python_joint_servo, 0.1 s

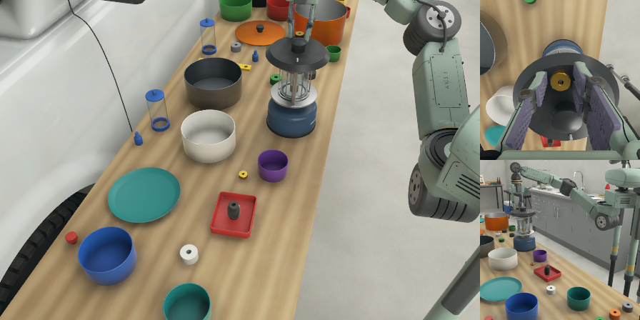R joints 53 118 -85 59 -68 108 71, 784 -200 279, 0 0 -100, -86 -50 0, 34. Torso joints 614. Base. Camera 108 636 847, 52 -47 -71, -67 -74 -1
arm.servo_j([0.927, 2.052, -1.480, 1.035, -1.182, 1.878, 1.236])
arm.gripper.move(0.034)
torso.move(0.614)
base.move(0.000, 0.000, 0.000)

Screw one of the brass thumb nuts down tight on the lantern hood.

arm.servo_j([0.922, 2.026, -1.436, 1.031, -1.226, 1.906, 0.719])
